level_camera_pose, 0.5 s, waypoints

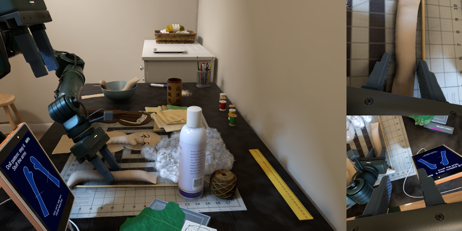R -233 111 482, 27 96 -1, 2 -1 -100, 42. L -160 425 600, 56 82 -15, -15 -8 -99, 41. Camera 450, 0 39 92, 100 -1 0
R442528370527596499502499400042 L460606400556582485485492401041

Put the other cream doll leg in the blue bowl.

L460606400556582485485492401012
